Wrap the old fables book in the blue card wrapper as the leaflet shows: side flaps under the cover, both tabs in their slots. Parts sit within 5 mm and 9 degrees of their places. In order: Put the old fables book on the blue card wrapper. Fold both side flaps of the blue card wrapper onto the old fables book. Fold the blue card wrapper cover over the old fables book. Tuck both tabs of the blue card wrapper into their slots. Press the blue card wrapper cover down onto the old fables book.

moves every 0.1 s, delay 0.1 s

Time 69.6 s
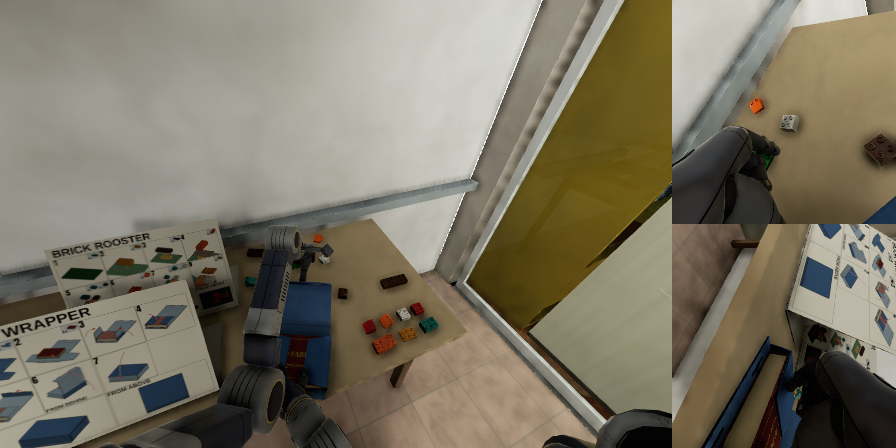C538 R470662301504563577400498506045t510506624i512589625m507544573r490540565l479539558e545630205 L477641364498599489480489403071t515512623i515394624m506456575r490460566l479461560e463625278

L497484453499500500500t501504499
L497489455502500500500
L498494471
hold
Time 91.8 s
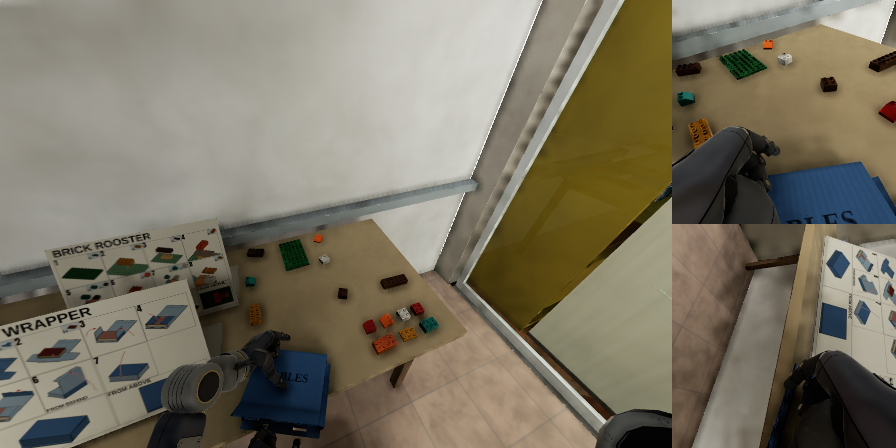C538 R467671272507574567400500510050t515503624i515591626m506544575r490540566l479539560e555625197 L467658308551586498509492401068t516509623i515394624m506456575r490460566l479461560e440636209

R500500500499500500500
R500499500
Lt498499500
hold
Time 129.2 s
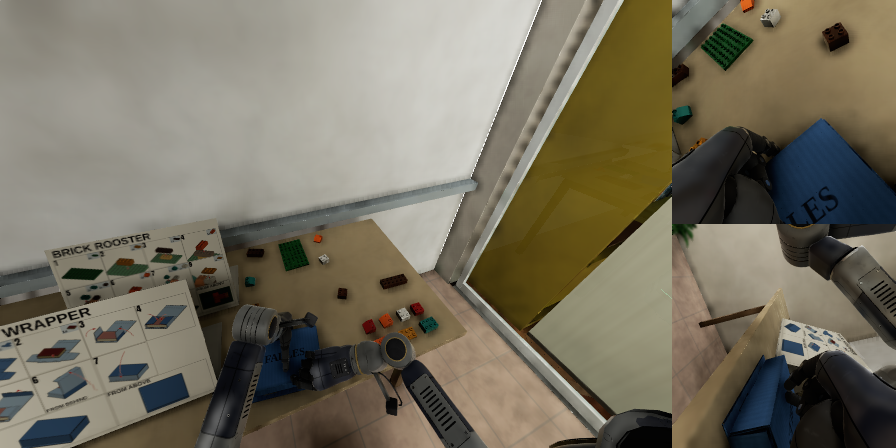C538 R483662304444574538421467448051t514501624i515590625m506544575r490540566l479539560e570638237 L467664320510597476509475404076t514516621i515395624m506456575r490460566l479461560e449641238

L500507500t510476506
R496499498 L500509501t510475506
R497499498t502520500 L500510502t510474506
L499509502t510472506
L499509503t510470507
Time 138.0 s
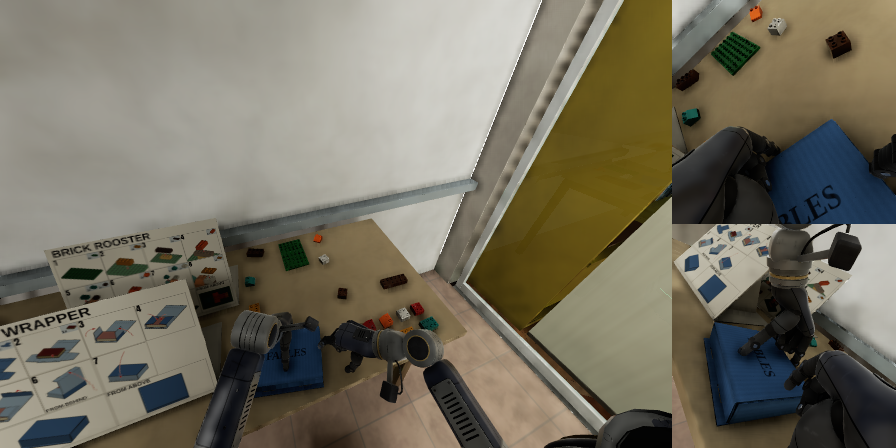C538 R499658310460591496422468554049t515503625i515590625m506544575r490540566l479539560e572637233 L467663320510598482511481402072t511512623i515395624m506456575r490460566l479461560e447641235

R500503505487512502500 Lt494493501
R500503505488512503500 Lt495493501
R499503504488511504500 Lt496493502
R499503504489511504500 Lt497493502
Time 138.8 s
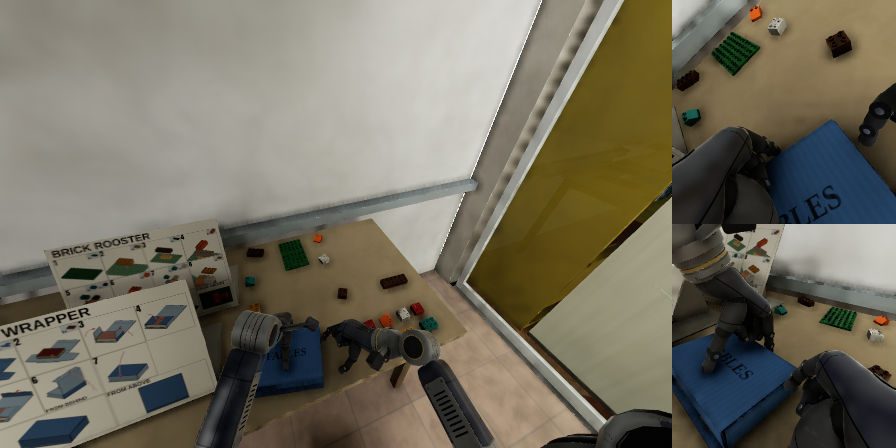C538 R498661314443580480451486586049t515503625i515590625m506544575r490540566l479539560e568638232 L467663320509598482511481402072t512513623i515395624m506456575r490460566l479461560e447641235

R497504504490512507500
R497504504491512507500 Lt500493502
R495505503491512509500 L498506498t500492502
R494505502491511509500 L498508499
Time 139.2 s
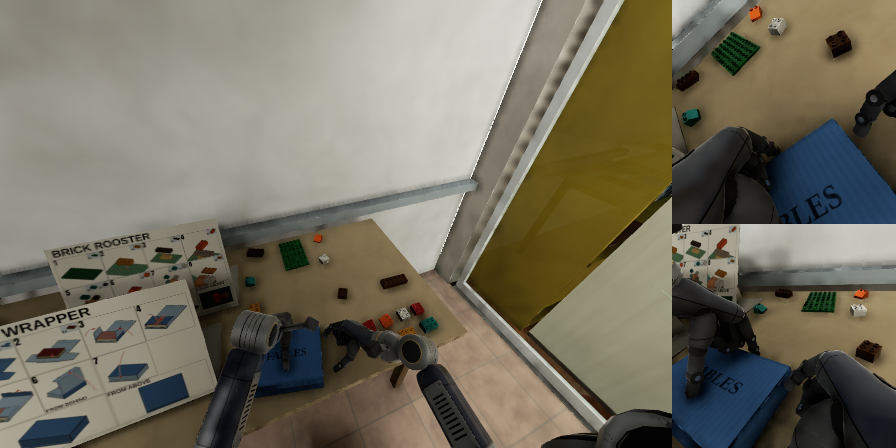C538 R496663316432571480466494594049t515503625i515590625m506544575r490540566l479539560e569638231 L467663320509598482511481402072t513513623i515395624m506456575r490460566l479461560e448641235

R494504502493509507500 L499509499t500492502
R494503501496507505500 L499511499
R493502499 L499512499t501489503
R491500498 L500513499
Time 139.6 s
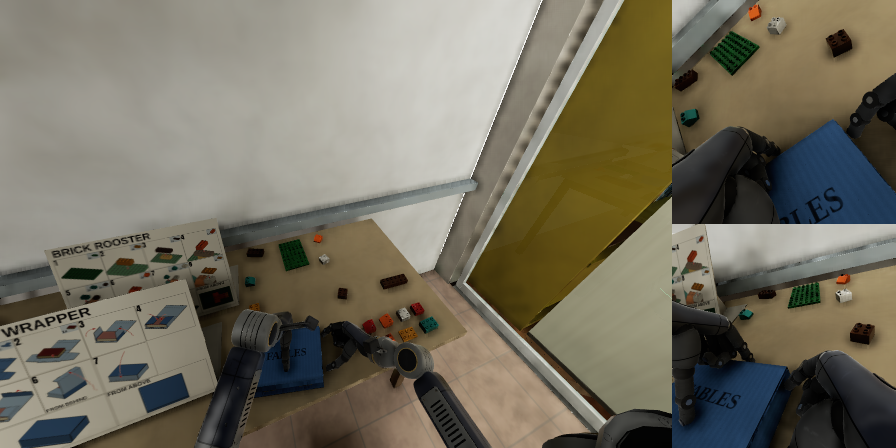C538 R493664317423562484479500598049t515503625i514590625m506544575r490540566l479539560e571637229 L467664321509598481511480403077t513517621i515395624m506456575r490460566l479461560e448641236

R489500497i501501500 L500513499t502485505
R487501496 L500514499t504484505
R487502496i503501500 L501513499t506482506
R487502496i504500501 L502511499t508478507
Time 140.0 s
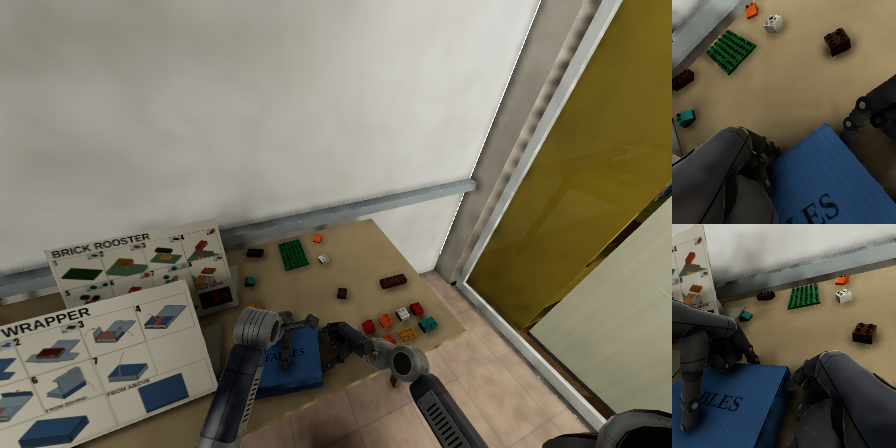C538 R491664317423562485481499598050t514503625i513591625m506544575r490540566l479539560e571637230 L467665322509598480510479403080t508521619i515395624m506456575r490460566l479461560e448641237

R487502495 Lt510476508
R486502495t502500500 L501511499t513474509
Ri504499501 Lt515474509
R488502495499497501500t505500500 Lt517473509
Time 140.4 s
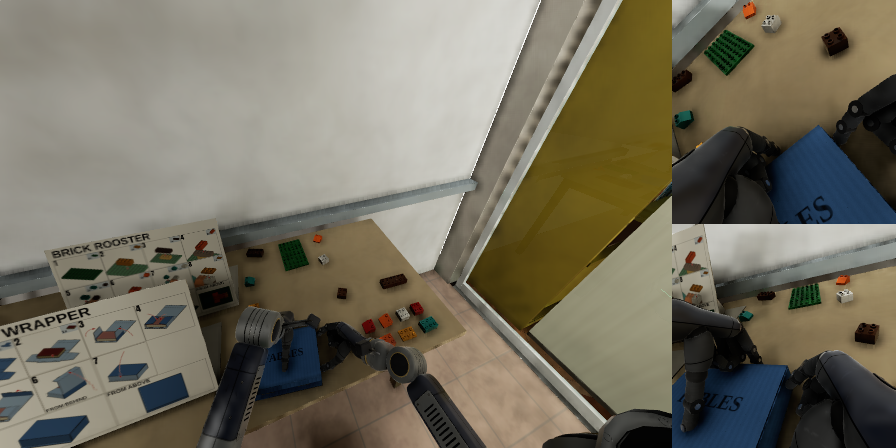C538 R490664317423562485481499598050t511503624i514592625m506544575r490540566l479539560e570637230 L468665322509598480510479403081t506521618i515395624m506456575r490460566l479461560e448641238

Ri505498501 Lt519471510
Rt507500500i505497501 Lt521469510
Lt522468510
Rt507500500i504496500 Lt522466509
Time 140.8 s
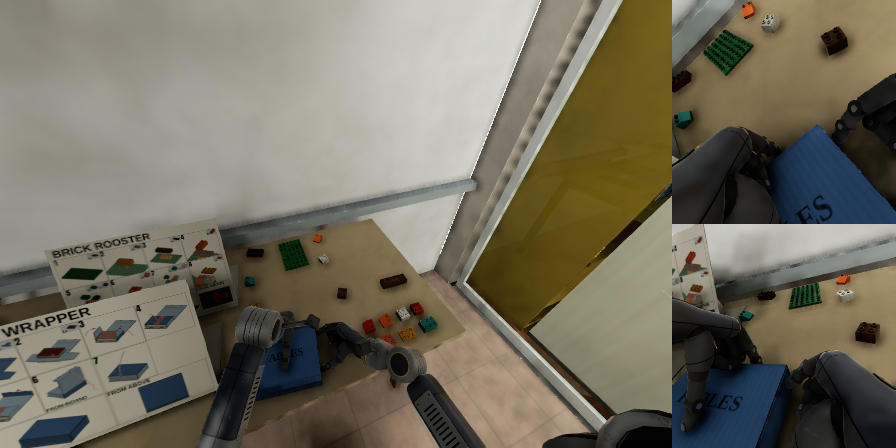C538 R490664317423562485481500598051t512503624i515593625m506544575r490540566l479539560e570637230 L467665322508597479509479403080t508520618i515395624m506456575r490460566l479461560e448641238

Rt508500500 Lt523465509
Ri504495500 L502511500t524464509
R488501495t509501501 L502513501t524463508
R487501495i504494501 Lt525462508
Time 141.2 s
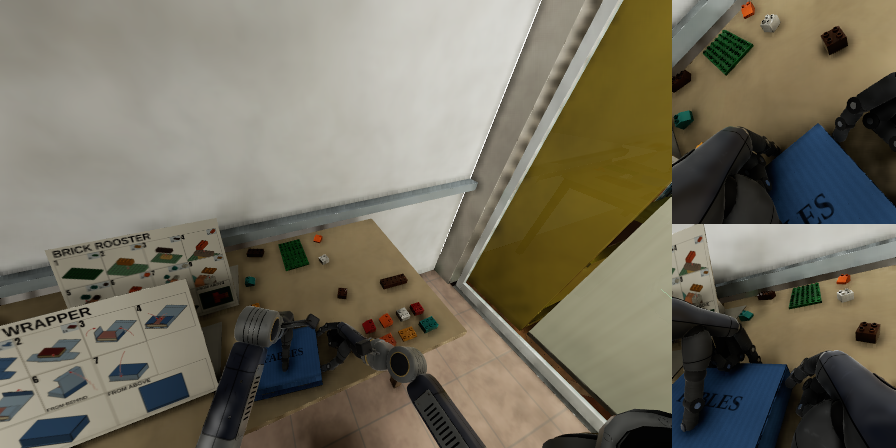C538 R490665317423562485481500598051t512502624i515593624m506544575r490540566l479539560e570637230 L467665322508597479508478403080t509520619i515395624m506456575r490460566l479461560e448641238

R486502494t510501501i504494502 L502513501t526460508
R485502494t510502501i504494502 L502513502t526460507
R484502494t511502501i504493502 Lt527459507
hold
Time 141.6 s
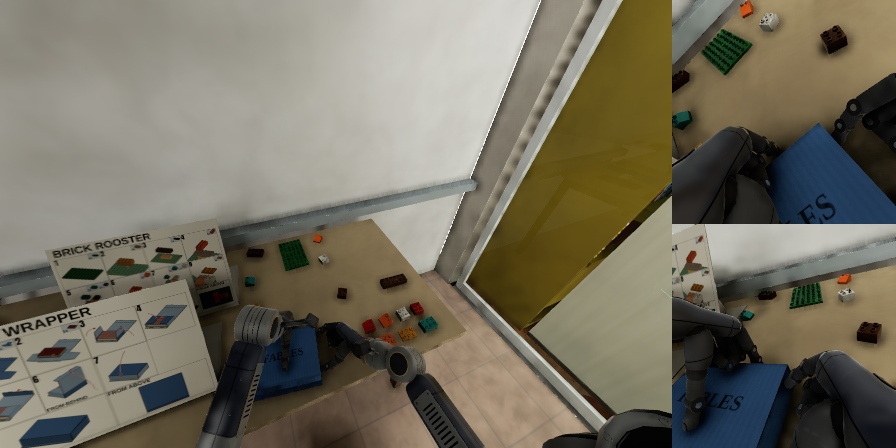C538 R489665318423562485481499598051t513502624i515592625m506544575r490540566l479539560e569637231 L467665322508597478508478403081t511521619i515395624m506456575r490460566l479461560e448641239

R486502494 Lt527458507
Rt511503500i503493501
hold
Rt512503500
hold
Rt513504501i503492501
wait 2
R485502494
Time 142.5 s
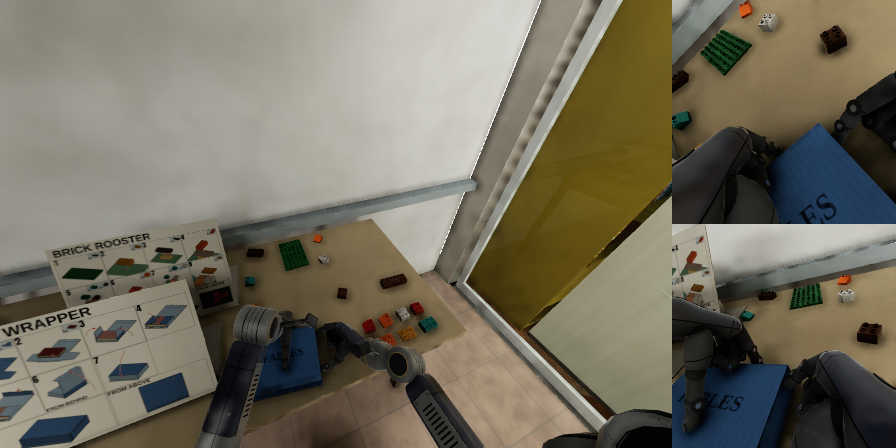C538 R489665318423562485481499598051t514502624i515592626m506544575r490540566l479539560e570637230 L467665322509597478507478403081t512521619i515395624m506456575r490460566l479461560e448641239

Rt514504500i503491500
Rt514505500
hold
Ri502491501 Lt527458507
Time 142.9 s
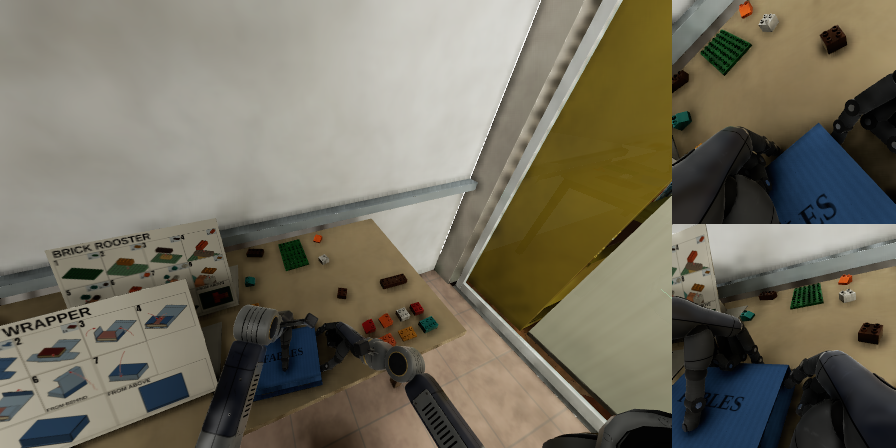C538 R489665318423562485480499598051t514502624i515592625m506544575r490540566l479539560e569637231 L467665322509597478507478403081t512521619i515395624m506456575r490460566l479461560e448641239

Rt514506501
Ri502490501
Rt515506501
Rt515506500 L503512501
R490502494t515507500i502489501 L501510499
R493501495 L500508497
R497500497t515506500 L499506496
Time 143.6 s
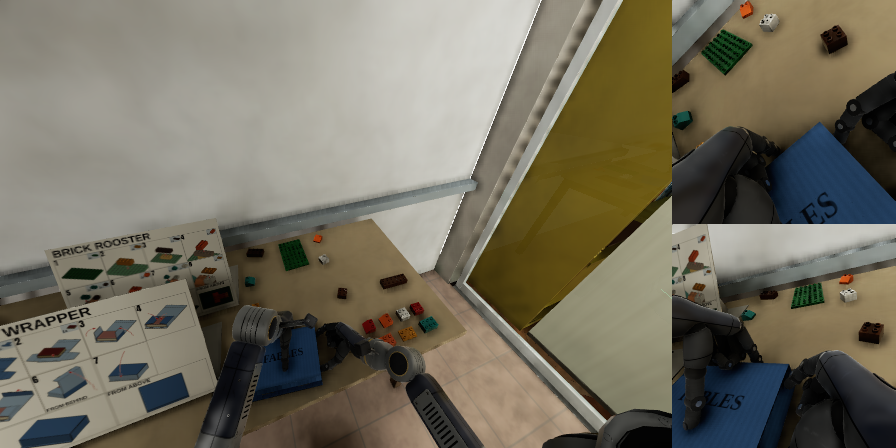C538 R490665317423562484480499598049t515503624i515590625m506544575r490540566l479539560e570637230 L466665322509597479507478403079t514520620i515395624m506456575r490460566l479461560e448641238

R502499498499499500500 L499503495t524461505
R509495497500500499500t511504500i501496501e510496498 L500498496
R516490495502500497500t507502500i499504500 L502493498506497501500t516468503
R520485489504498494500t504499500i498508499 L501486500508497501500t512477501
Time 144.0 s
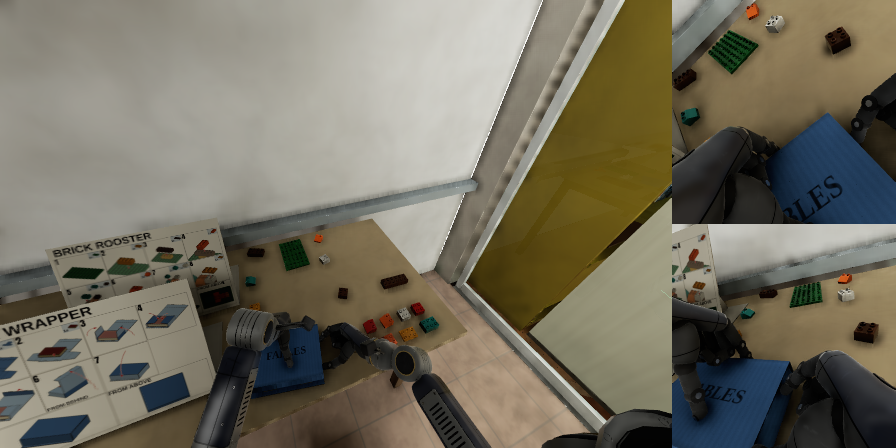C538 R494664316424563484479499598039t523509625i517582626m506544575r490540566l479539560e572637229 L466662320510598481509480402059t533499626i516394624m506456575r490460566l479461560e448641236

R521482483504497493500t497496500i498508499 L499482499508498501500t503491500
R513488487503498495500t490495500 L499486498505499501500t485516500
Rt490496500i500502500 Lt478526498
Rt493498500 Lt481524497
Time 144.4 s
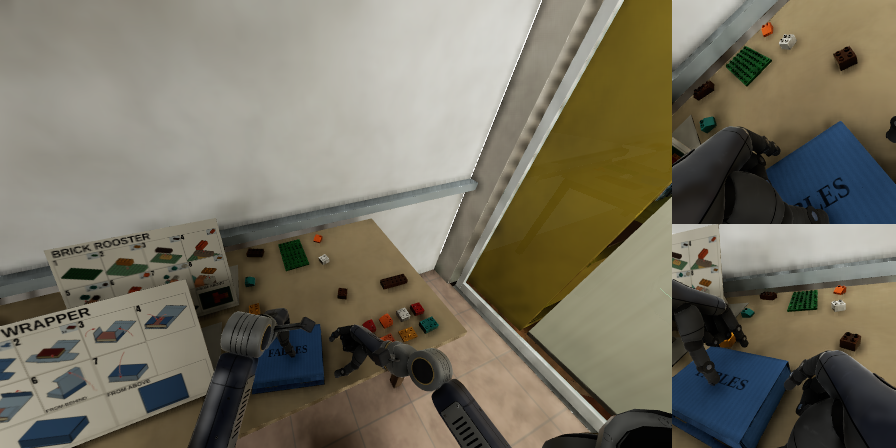C538 R500658311430570485476496597048t518504625i515591625m506544575r490540566l479539560e579633225 L466656320508599489511488401058t526498627i516394624m506456575r490460566l479461560e447641234

Lt490514497
R500500499
Lt498502499
L500499499
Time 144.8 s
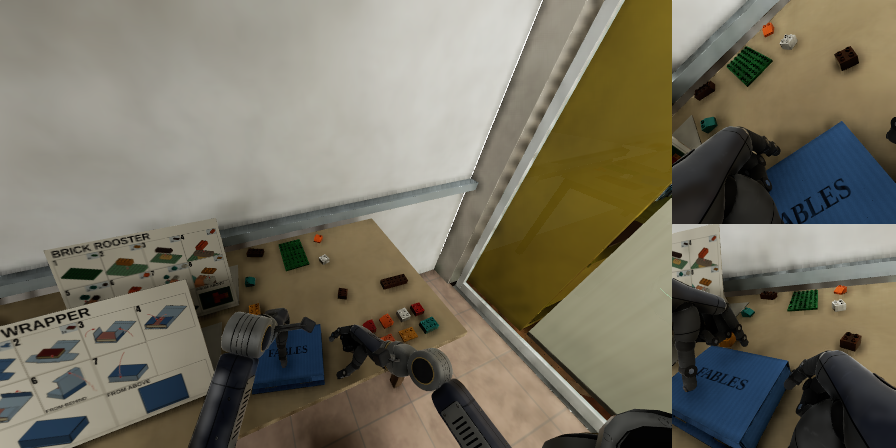C538 R501658311430570485476496597049t515503625i515591625m506544575r490540566l479539560e579633225 L466656320508599489511488401071t516511623i516394624m506456575r490460566l479461560e447641234

R500500498
hold
hold
hold
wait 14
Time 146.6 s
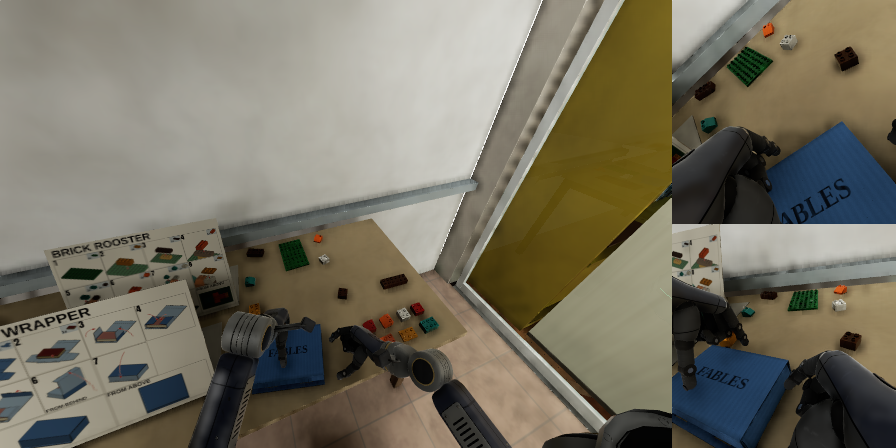C538 R501658311430570485476496597049t515503625i515591625m506544575r490540566l479539560e580633224 L466656320508599489511488401072t515512623i516394624m506456575r490460566l479461560e447641234

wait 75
R502487499502500497500t500493500i500507500 L499489499502500500500
R504474498505499494500t500485498i500512499 L497477498504501500500
R508466497507498491500i500512498 L494467495507502500500
R513463496509498488500i500507498 L491461493509502499500
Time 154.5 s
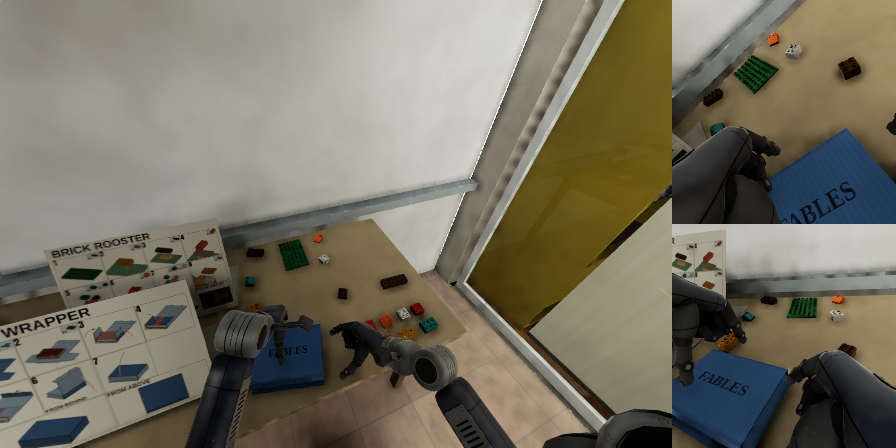C538 R502651310435575488474493596064t515493624i515600625m506544575r490540566l479539560e579633224 L465650319508599493510492401072t515512623i516394624m506456575r490460566l479461560e448641235

R516465495511498487500 L488460492511502499500
R517469494510498488500e502500503 L485463491512502500500
R517478494508498490500t500499500i500501500e505498501 L484473491510502500500
R515487496506499493500e505497497 L486484492507502499500
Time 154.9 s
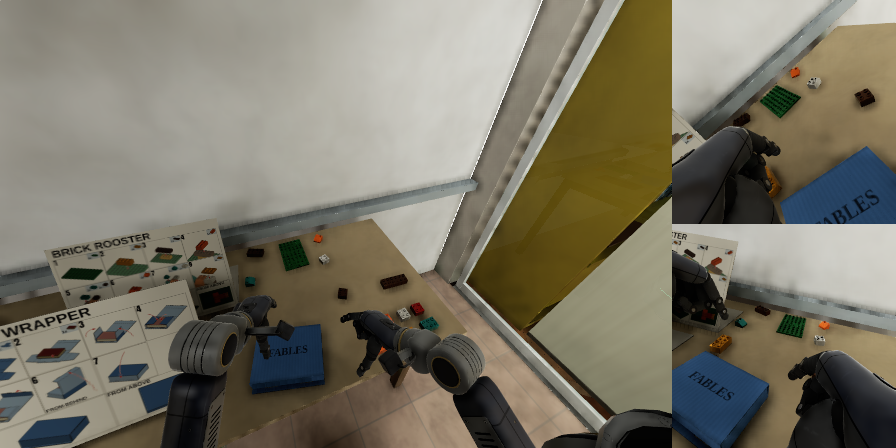C538 R511636309451587500469483594072t515488623i515606623m506544575r490540566l479539560e579633225 L458632316509599511506511401072t515512623i516394624m506456575r490460566l479461560e447641233

R509494498503499497500e503498497 L492492496504501499500
R502499498501499499500e501500499 L497497498
R499500499e501501500
hold
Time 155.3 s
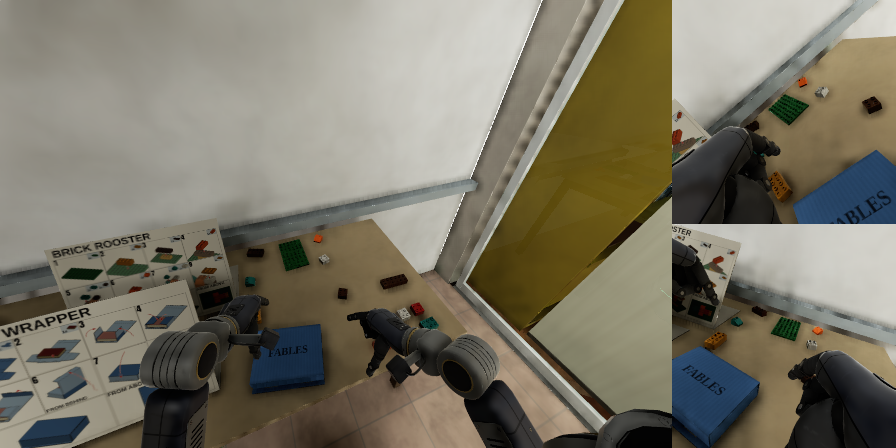C538 R514635308454589502468481593072t515488623i515606623m506544575r490540566l479539560e580633224 L456630315510598515506514401072t515512623i516394624m506456575r490460566l479461560e447641231

hold
L500500499
hold
hold
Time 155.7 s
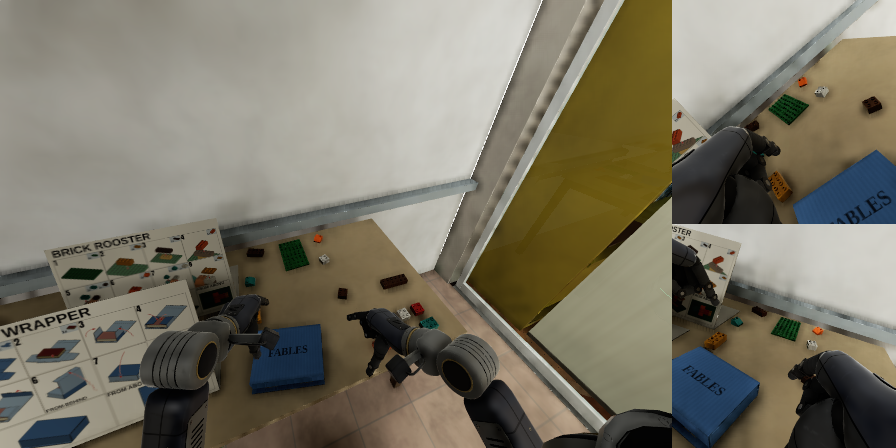C538 R513635309454589502468482593072t515488623i515606623m506544575r490540566l479539560e580633225 L456630316510598514506514401072t515512623i516394624m506456575r490460566l479461560e447641231

hold
hold
hold
hold
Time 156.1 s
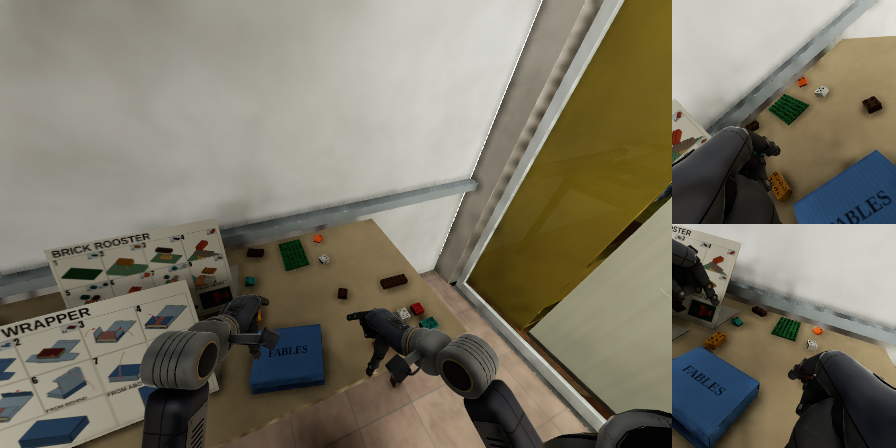C538 R513635309454589502468482593072t515488623i515606623m506544575r490540566l479539560e580633225 L456630316510598514506514401072t515512623i516394624m506456575r490460566l479461560e447641231

hold
hold
hold
hold
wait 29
done
